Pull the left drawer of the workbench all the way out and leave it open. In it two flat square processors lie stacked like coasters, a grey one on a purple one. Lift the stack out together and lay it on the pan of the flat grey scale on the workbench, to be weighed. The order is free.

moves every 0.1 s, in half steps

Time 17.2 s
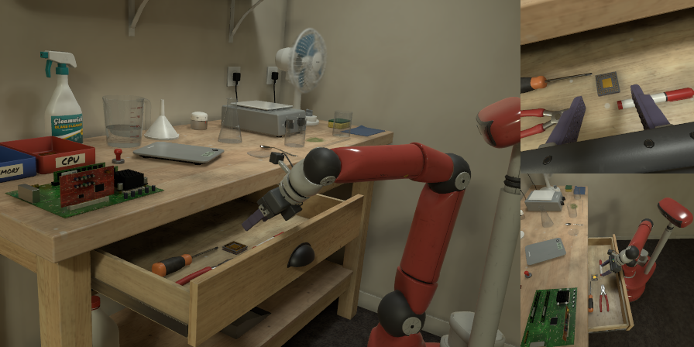C515 R502600518445572542556496582061e614566528

hold
R500502502498500500500
hold
hold
R487516512
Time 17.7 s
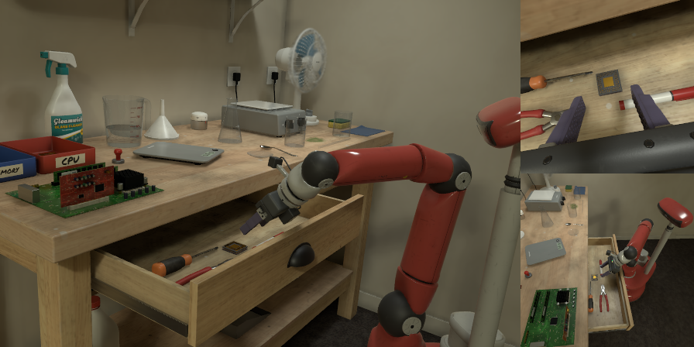C515 R501604518444573538556500583061e615566529

R474534521
R463548528
R461552529
R470544522
R482534514
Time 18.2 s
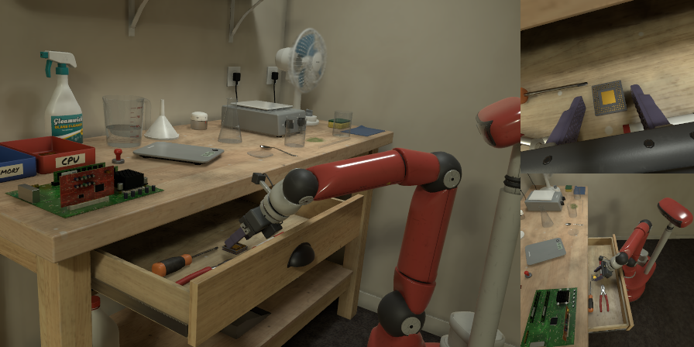C515 R492616524444573538556500583061e609566528

R487526512
R491524509
R495514507
hold
hold
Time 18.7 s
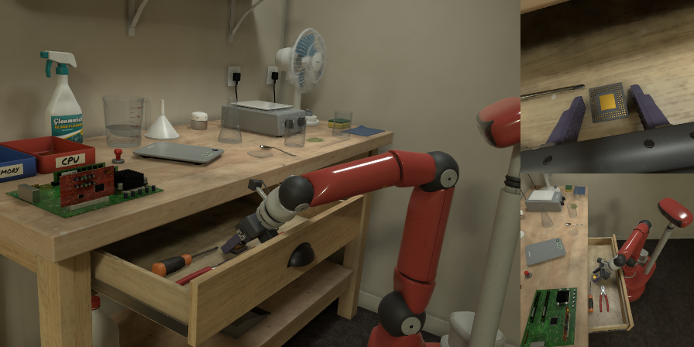C515 R491619526444573539556500583061e607565527

R500504502500502500460
R500504502500502500460
R500504502500500498460
R500504502500500498460
R500504502500500498490
R500504502500500498490
R500504502500500498490
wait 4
R500500502
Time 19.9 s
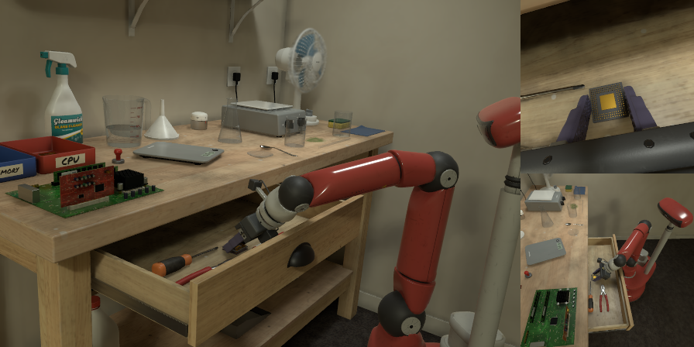C515 R491619526444573539557500582044e607565527

R500486502e498482498
R500468502e498464498
R500452502e500456500
R500448502e502458502
R500450502e502458500
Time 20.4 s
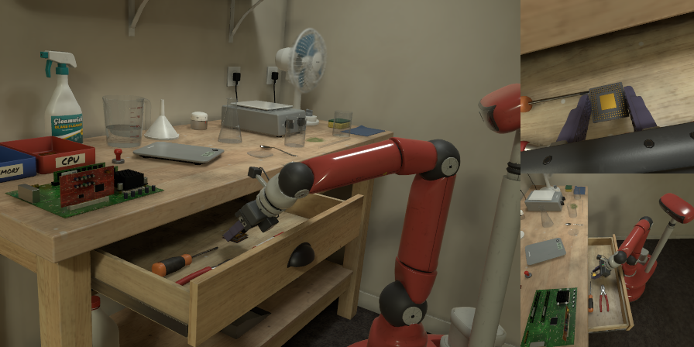C515 R491611526445574539557499582044e606557527

R500458500e502458500
R502472502e500460500
R502488502
hold
hold
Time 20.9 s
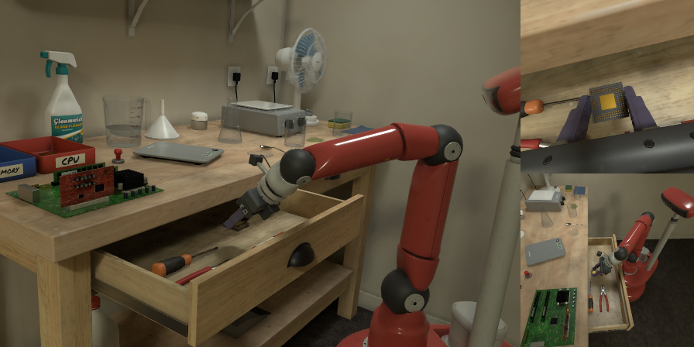C515 R491605526444574539557499582044e606550527

hold
hold
R510478497
R519454490
R527428487500502502500
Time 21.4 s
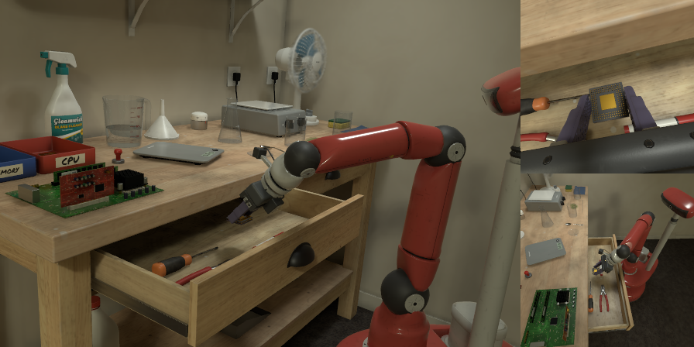C515 R493598524444573539557499582044e608550527

R529412491500504500500
R522400499498506500500
R510398513500506500500
R490406535500506500500
R472420556500506500500
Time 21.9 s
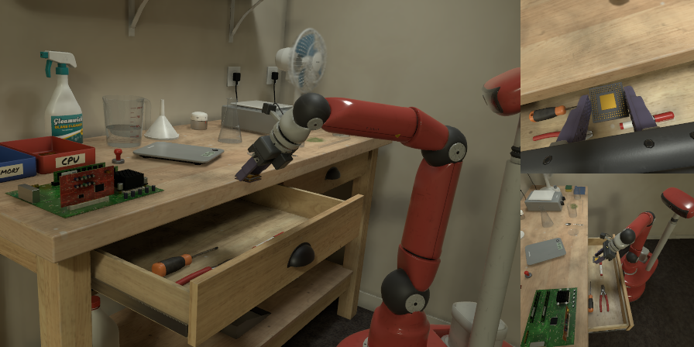C515 R495573528446574541561500579044e609550528

R456440572500506500500
R447456581
R439472584
R437482586
R435492586
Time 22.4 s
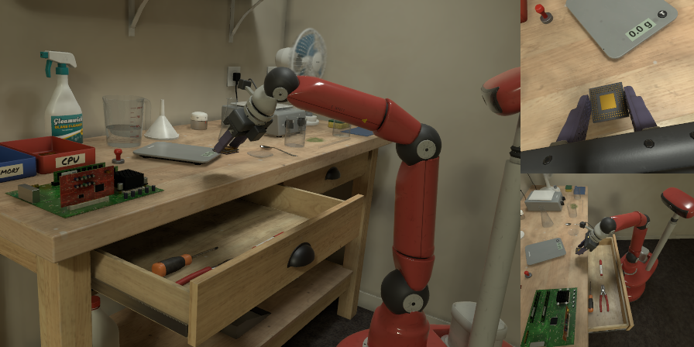C515 R480564549448574542563500578044e594550527

R437500586
R437504586
R437506586
R437508586500498502500
R437510584500496502500
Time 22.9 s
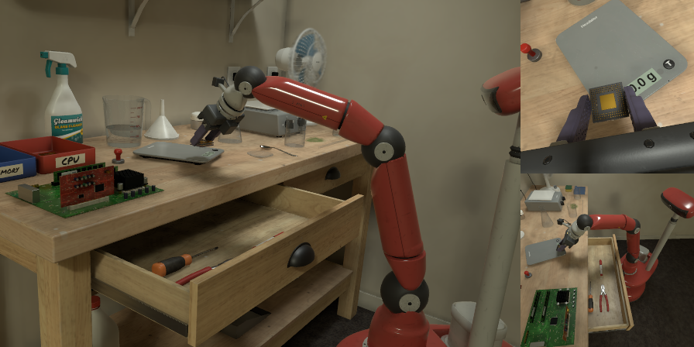C515 R462566572447574542562500579044e575553530

R439512582
R444514575500496502500
R459510561
R473504545
R486500520
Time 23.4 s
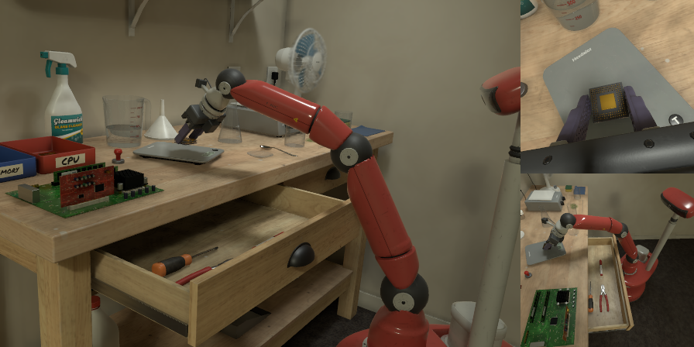C515 R450569588446574540560500580044e559560540

R496500504
hold
hold
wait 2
R502496498
hold
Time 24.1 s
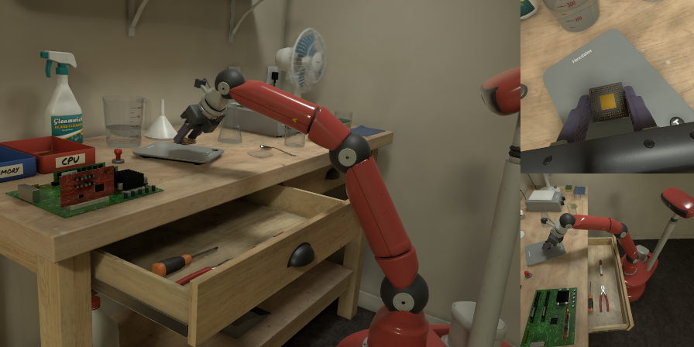C515 R450569588445573541560500580044e558560541

R504498498
hold
hold
hold
R492512503e495504511
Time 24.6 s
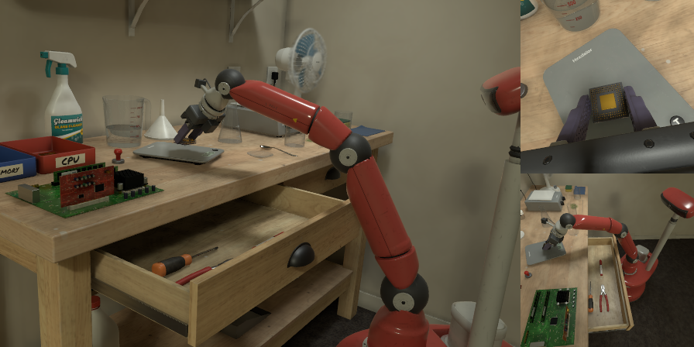C515 R450569588445573541560500580044e559560541

R487526508e494506517
R489532507e499502512
R496526502500498500500e505498506
R500512500e502498504
hold
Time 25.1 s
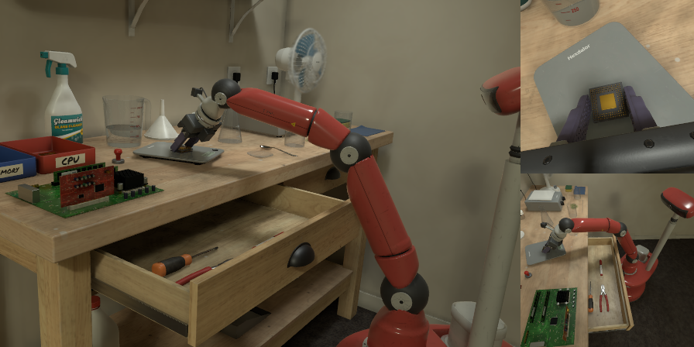C515 R447575589445573540560500580044e559560543

hold
hold
R502502498500500500510
hold
R502502502
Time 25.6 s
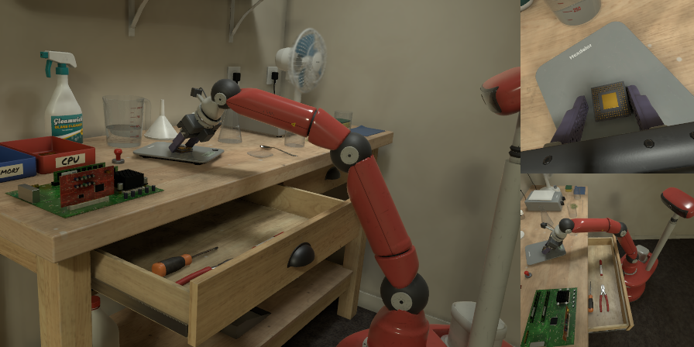C515 R447575588445573541559500581053e559560543

hold
R510492499500502498500
R525476489504502498500e512494501
R538458465509504495500e525488493
R550452442515508490500
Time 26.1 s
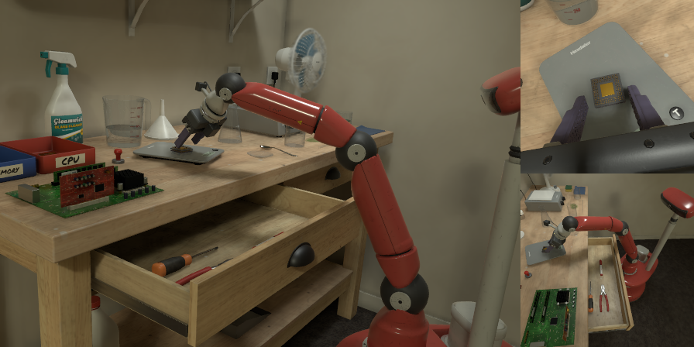C515 R453569584448573545561494579054e562559542

R547458420519508488500
R538464407521508488500
R535470403523508487500
R539476405525508487500
R548476406527508487500
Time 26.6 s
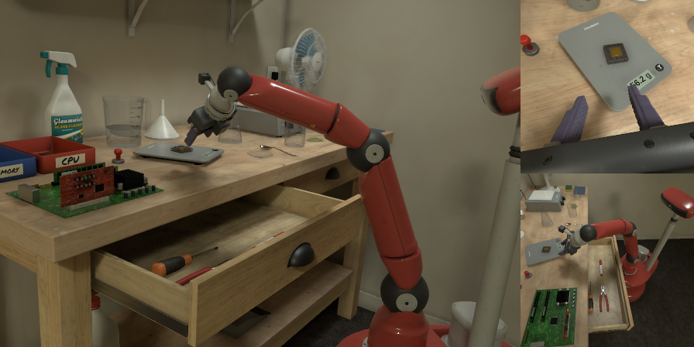C515 R464561559461566564565471570054e567556531

R552480407527506487500
R552484409527506487500
R554488409528506485500
R554492409530504484500
R556496411531502486500
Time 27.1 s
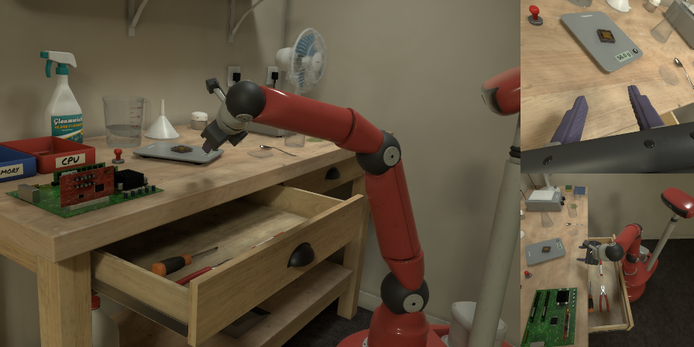C515 R478558534471550581562445556054e570555521

R560498413531502486500
R563500414531500486500
R556504425529500487500
R546506444523498489500
R535508458517498492500e510500481
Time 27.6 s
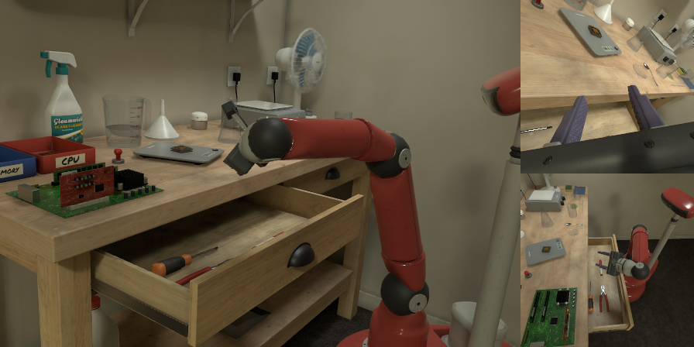C515 R491558515474532591555428541054e574554515

R536506460517498494500e519500470
R537508455517498494500e526500463
R539510457519496492500e532498462
R539512457519494492500e536500464
R543514455519494492500e538502463
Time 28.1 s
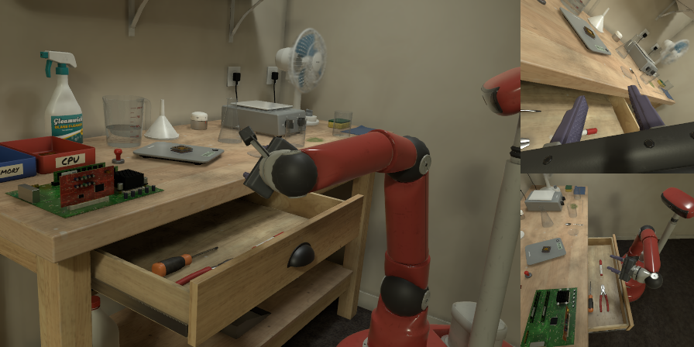C515 R502561501472516595549417528054e581554507

R547518454521492492500e541502467
R551522454525490491500e545502469
R557528453527486491500e549502474
R563536451529484489500e552502478
R565542454529482489500e551500486
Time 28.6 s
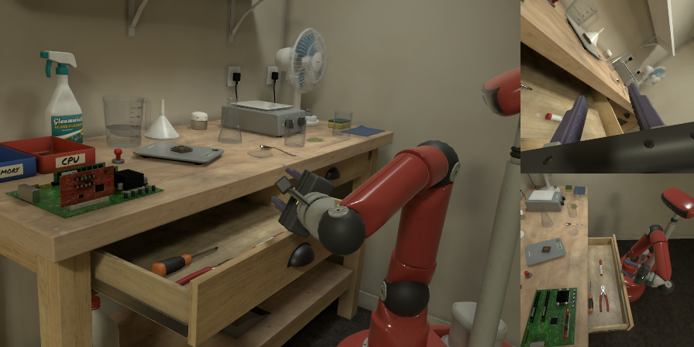C515 R517570488461495592538408511054e594554500

R564548460527480489500e545500493
R561554471525478489500e538498502
R560560477525476489500e531498508
R555564488525474487500e522496514
R552570496523474487500
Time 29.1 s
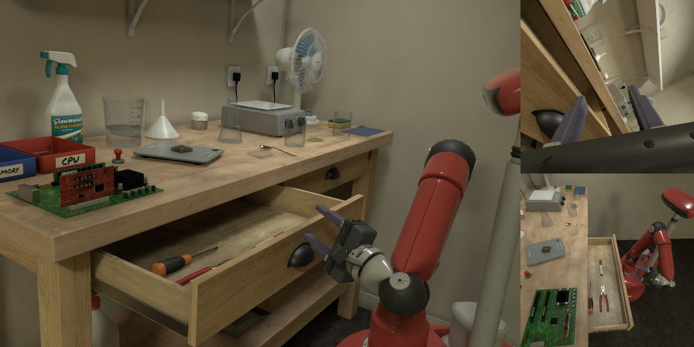C515 R533586482440479577527404495054e603553502

R545578509519472488500
R541584521517472488500
R524584537515474488500
R508582549511476491500
R486554552507484493500
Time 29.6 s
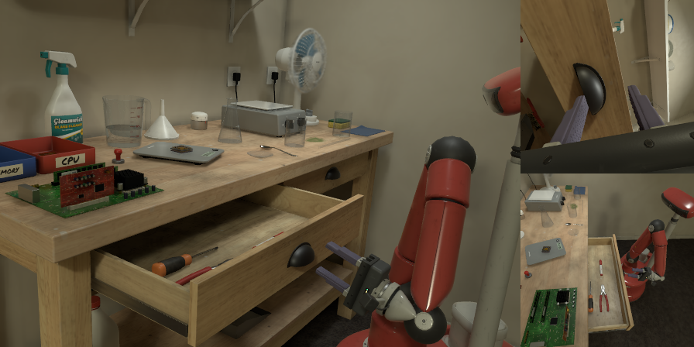C515 R540606489423475558521403487054e605552505

R465518546502494496500
R460496537
R465490526
R478492515
R491496507
